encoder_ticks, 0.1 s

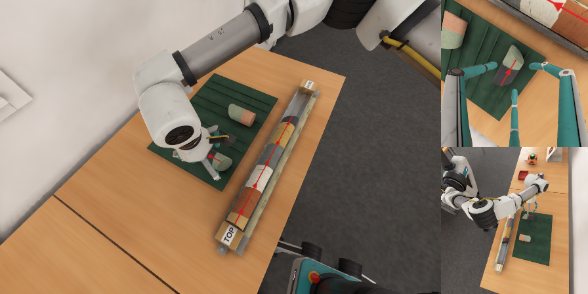R joints 118 31 -119 87 -81 86 148, 588 -180 55, -4 -26 -96, 13 96 -27, 82, tips 0 -52 199, 39 23 200, -39 23 200. Torso joints 233. Base. Camera 445 49 584, 21 -46 -86, -92 -39 -1
3385,2404,691,3035,1128,3021,3730,82,0,-52,199,39,23,200,-39,23,200,233,0,0,2048

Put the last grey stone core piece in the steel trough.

3359,2412,680,3036,1105,2994,3731,82,0,-52,200,39,23,199,-39,23,200,233,0,0,2048
